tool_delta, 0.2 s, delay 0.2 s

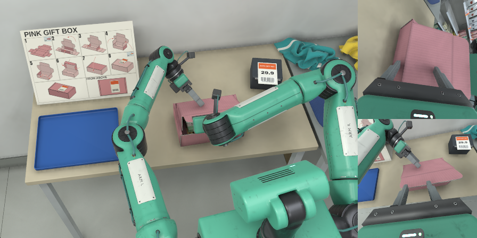R 75 1060 762, -11 71 70, 99 -1 16, 50. L 57 1182 931, 64 63 -43, 12 -64 -76, 91. Base. Camera 1286, -1 81 58, 100 1 0

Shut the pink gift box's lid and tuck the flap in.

R487502520 L500499500500500500499 B500500500
